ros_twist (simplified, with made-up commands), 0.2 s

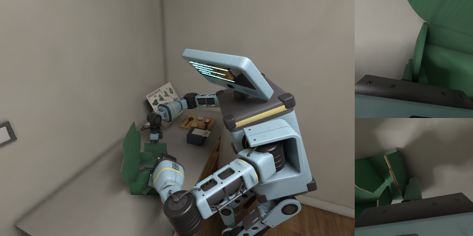R 543 -211 32, -1 8 -100, 3 -100 -8, 0. L 534 135 27, 53 3 -85, 5 -100 -1, 9. Base. Camera 305 798 754, 9 -89 -44, -100 -8 -2

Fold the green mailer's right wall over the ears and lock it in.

right_twist: {linear: {x: -0.003, y: 0.066, z: 0.068}, angular: {x: 0.00, y: 0.00, z: 0.00}}
right_gripper: {position: 0.000}
left_twist: {linear: {x: 0.000, y: 0.000, z: 0.000}, angular: {x: 0.00, y: 0.00, z: 0.00}}
left_gripper: {position: 0.000}
cmd_vel: {linear: {x: 0.000, y: 0.000}, angular: {z: 0.00}}
